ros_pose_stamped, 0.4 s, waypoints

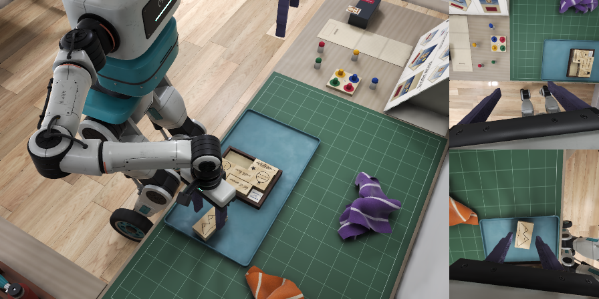R 442 -418 884, 0 0 -100, -93 36 0, 63. L 470 102 1119, 0 0 -100, 0 -100 0, 128. Camera 667 -908 1865, -21 56 -80, 94 35 0
right_pose: {position: {x: 0.4422, y: -0.4181, z: 0.8836}, orientation: {x: 0.565, y: -0.825, z: 0.000, w: 0.001}}
right_gripper: {position: 0.0630}
left_pose: {position: {x: 0.4699, y: 0.1016, z: 1.1193}, orientation: {x: 1.000, y: 0.001, z: 0.000, w: 0.000}}
left_gripper: {position: 0.1280}

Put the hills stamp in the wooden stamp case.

right_pose: {position: {x: 0.4433, y: -0.4167, z: 0.8581}, orientation: {x: 0.562, y: -0.827, z: 0.001, w: 0.001}}
left_pose: {position: {x: 0.4699, y: 0.1017, z: 1.1193}, orientation: {x: 1.000, y: 0.000, z: 0.000, w: 0.000}}
